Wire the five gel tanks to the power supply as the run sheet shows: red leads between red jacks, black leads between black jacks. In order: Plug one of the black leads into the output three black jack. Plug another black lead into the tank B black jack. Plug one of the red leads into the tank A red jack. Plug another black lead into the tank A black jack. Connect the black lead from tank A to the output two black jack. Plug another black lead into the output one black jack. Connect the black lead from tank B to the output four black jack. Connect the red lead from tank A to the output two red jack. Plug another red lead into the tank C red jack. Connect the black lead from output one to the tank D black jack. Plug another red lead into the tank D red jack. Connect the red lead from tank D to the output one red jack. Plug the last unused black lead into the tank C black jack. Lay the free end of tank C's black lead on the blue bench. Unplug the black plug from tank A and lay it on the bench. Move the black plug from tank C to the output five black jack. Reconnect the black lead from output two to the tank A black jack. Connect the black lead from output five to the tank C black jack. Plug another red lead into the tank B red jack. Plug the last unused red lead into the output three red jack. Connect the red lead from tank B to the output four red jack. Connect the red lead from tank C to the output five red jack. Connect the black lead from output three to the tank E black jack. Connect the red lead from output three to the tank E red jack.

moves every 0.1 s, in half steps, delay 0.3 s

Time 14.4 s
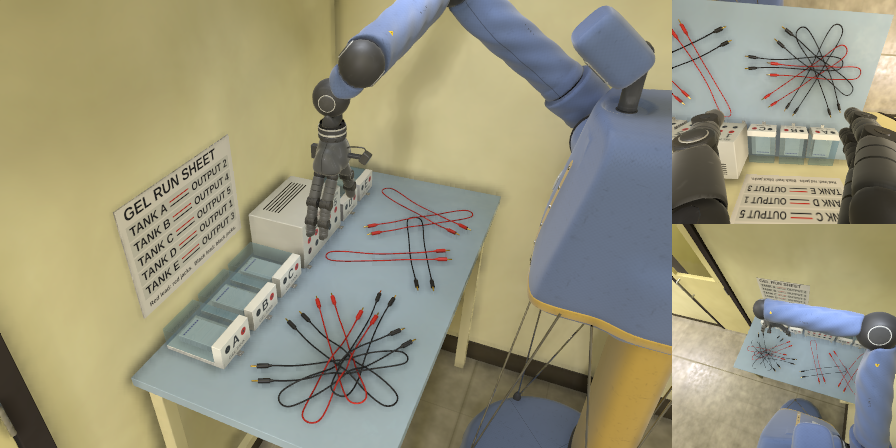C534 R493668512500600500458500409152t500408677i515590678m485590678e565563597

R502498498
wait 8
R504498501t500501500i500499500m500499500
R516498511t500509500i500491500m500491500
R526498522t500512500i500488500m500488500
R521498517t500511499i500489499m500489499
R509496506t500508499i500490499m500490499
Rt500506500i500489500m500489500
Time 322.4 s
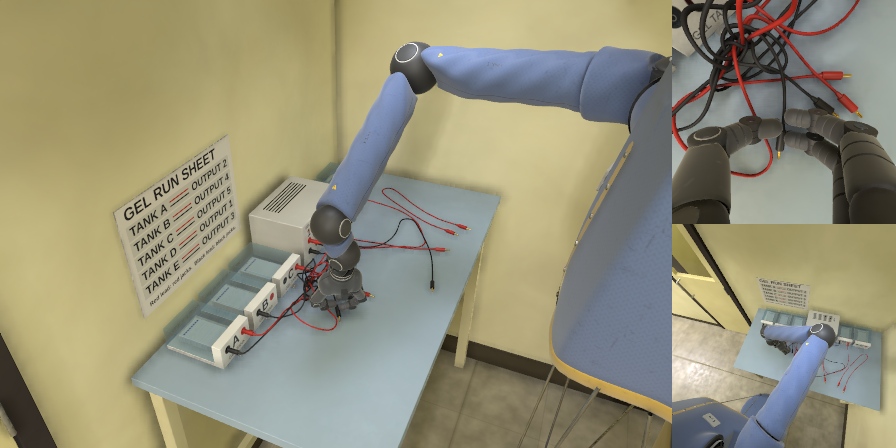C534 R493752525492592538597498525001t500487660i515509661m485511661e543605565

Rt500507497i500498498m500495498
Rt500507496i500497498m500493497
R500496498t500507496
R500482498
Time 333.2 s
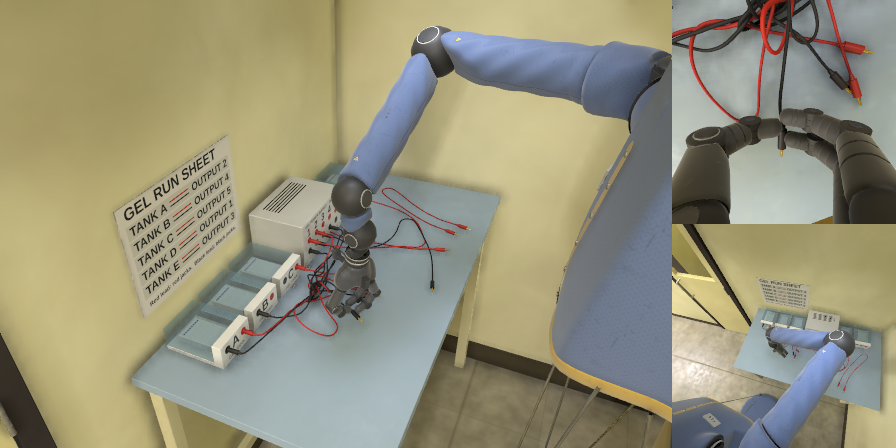C534 R502745513492599512581500558000t500486659i515505660m485512660e557600579

R509496487
R509496487
R509498487
R509498487
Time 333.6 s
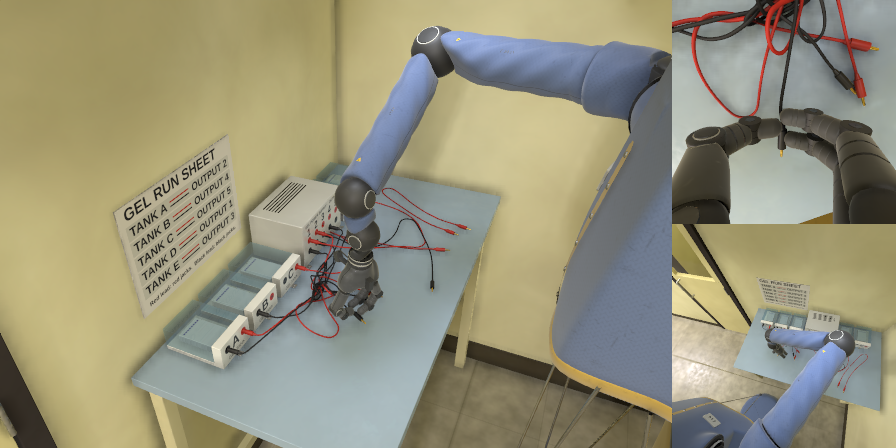C534 R504745511491599511579500562000t500486660i515505660m485512660e557600579

R509498487
R509496487
R509496487
R507498487
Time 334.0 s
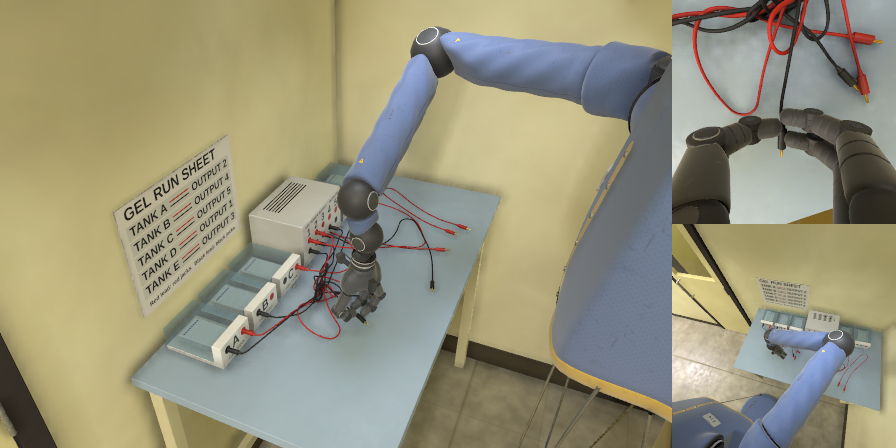C534 R505745509491599511578500562000t500486660i515505660m485512660e557600578

R509498486
R509496486
R509496486
R509498486
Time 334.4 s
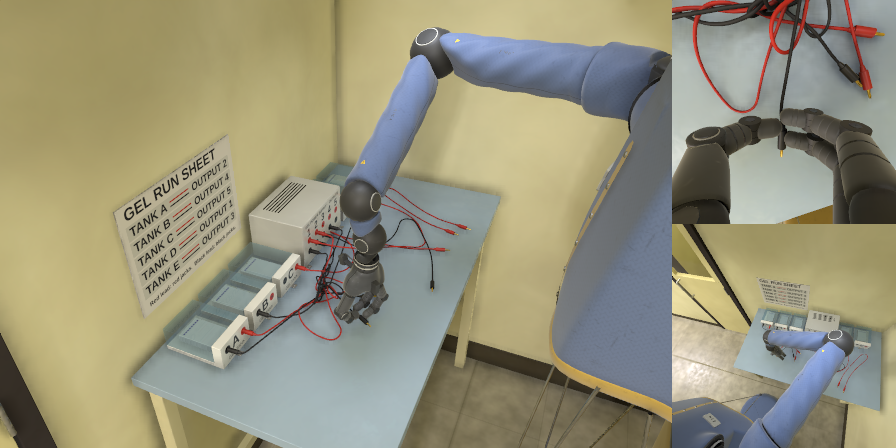C534 R507745508491599511579500562000t500486660i515505660m485512660e556600578

R509498486
R509496486
R509496486
R509498486
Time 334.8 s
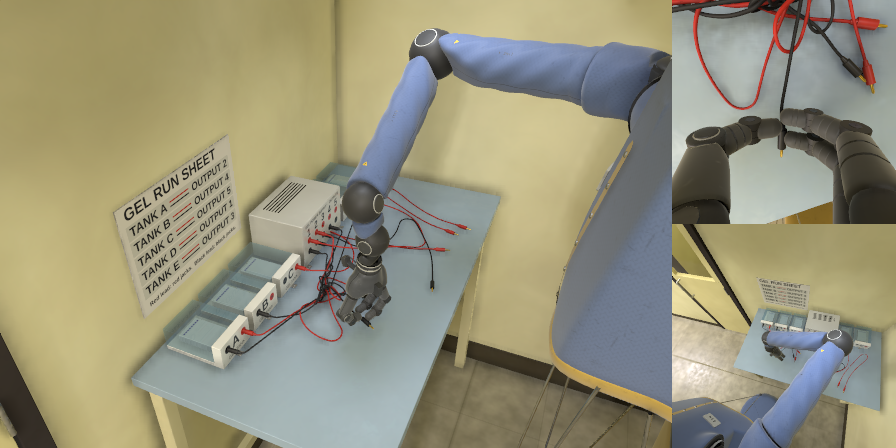C534 R508745506491599511579500562000t500486660i515505660m485512660e556601578

R509498486
R511496486
R511496486e496496497
R509496486
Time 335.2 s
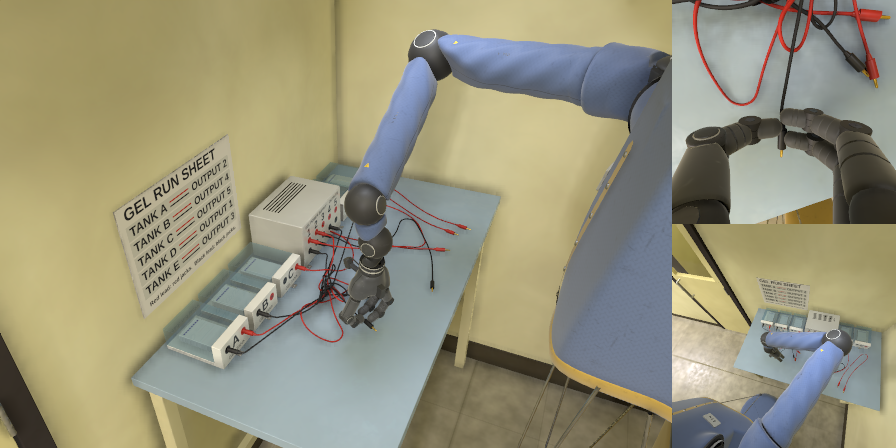C534 R510745504491599511579500562000t500486660i515505660m485512660e555601577

R509496484
R498498498
R495498503
hold
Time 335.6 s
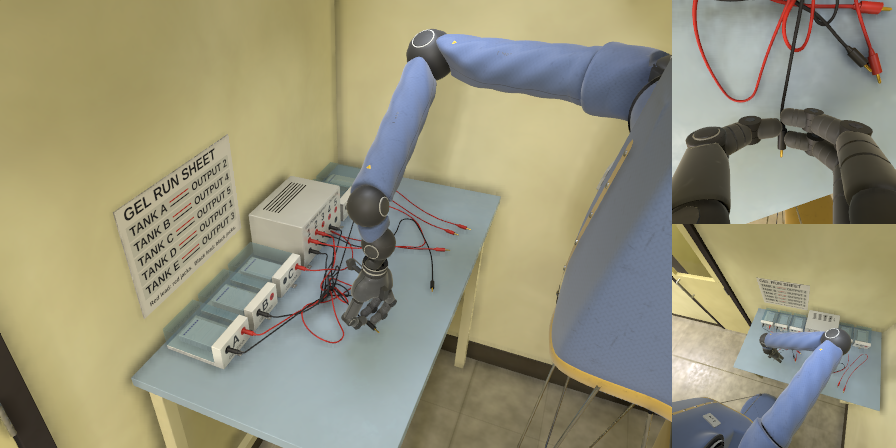C534 R511745502491599511579500562000t500486660i515505660m485512660e554600576

hold
hold
hold
hold
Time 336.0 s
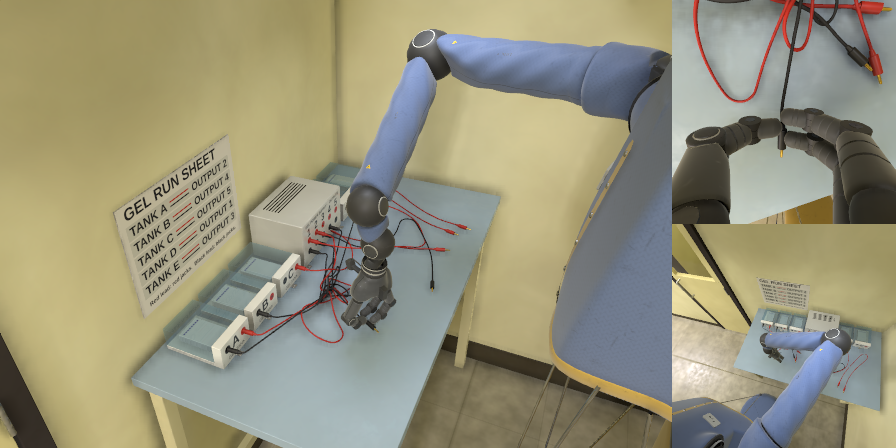C534 R511745503491599511579500562000t500486660i515505660m485512660e554601576

hold
hold
hold
R502496492
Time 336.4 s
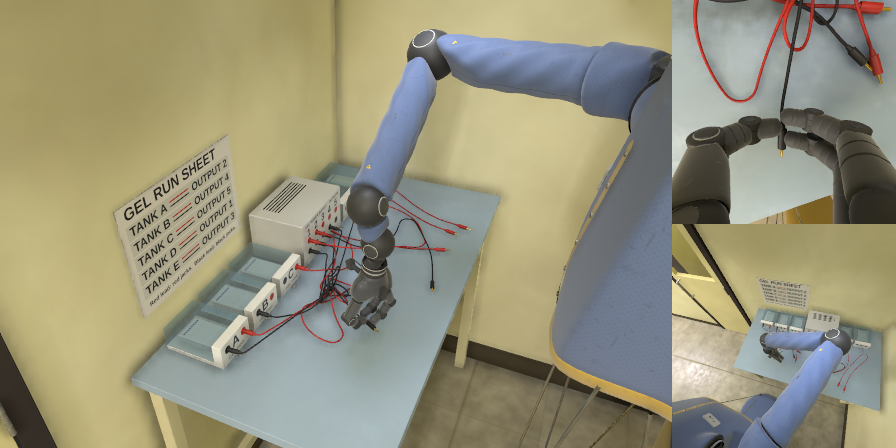C534 R511745503491599511579500562000t500486660i515505660m485512660e554601576

hold
R504496491
R506496491
R506496491
R504496491
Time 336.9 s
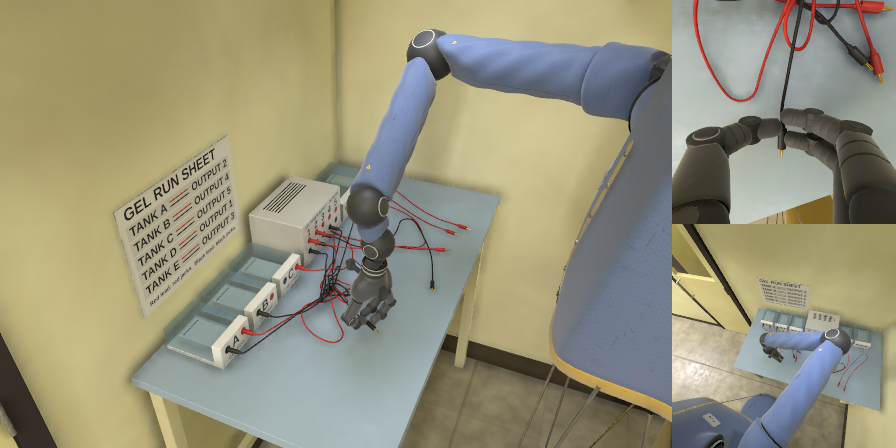C534 R511745502491599511579500562000t500486660i515505660m485512660e554601576

R504496491
R506496489
hold
R506498489
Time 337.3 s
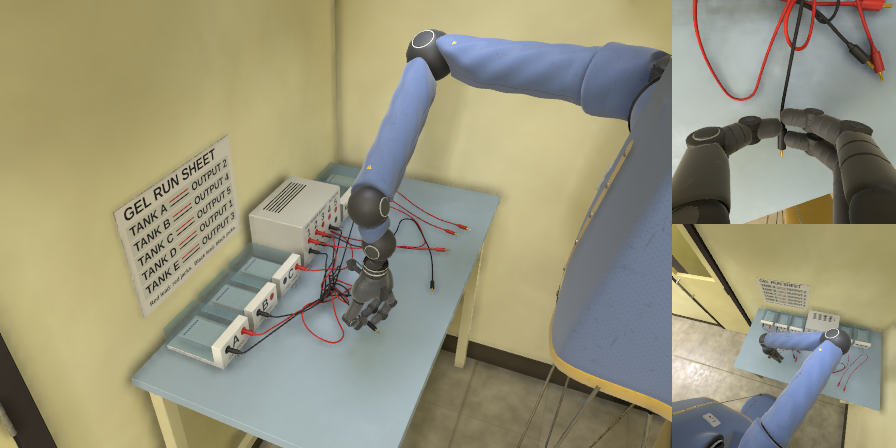C534 R512745502491599511579500562000t500486660i515505660m485512660e554601576

R506498489
R506496489
R506496489
R507496487
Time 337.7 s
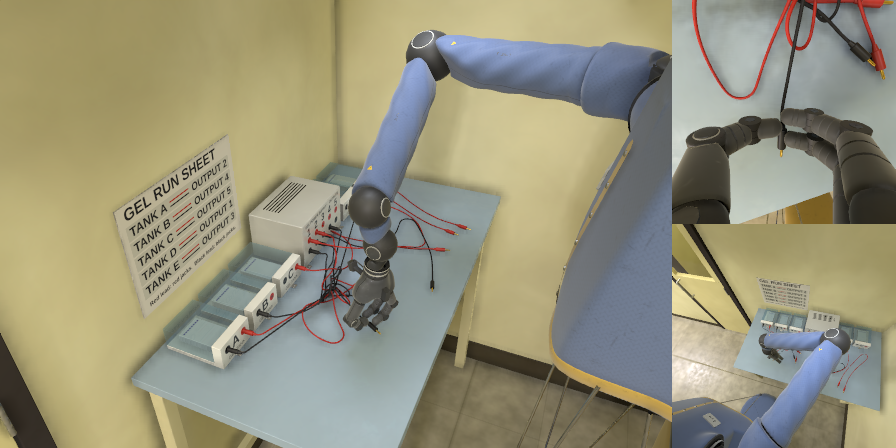C534 R512745501491599511579500562000t500486660i515505660m485511660e554601576

hold
R505496487
R507496487
R507496487
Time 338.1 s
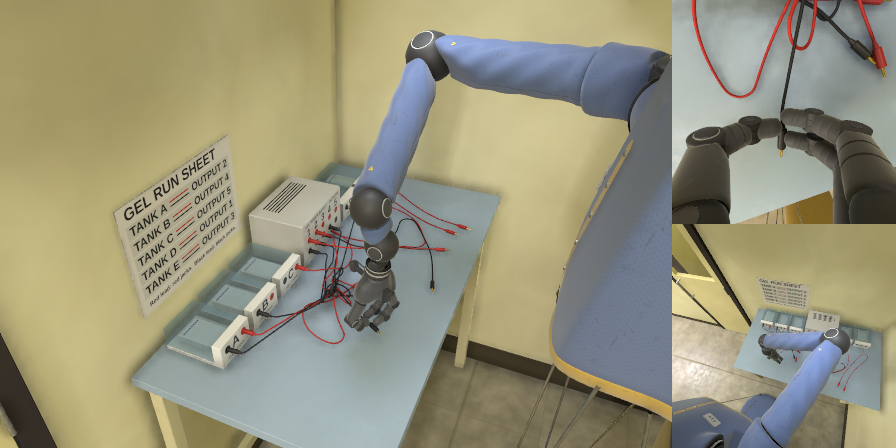C534 R513745501491599511579500562000t500486660i515505660m485511660e554601576

R507496487
R507498485
R507498485
R507496485
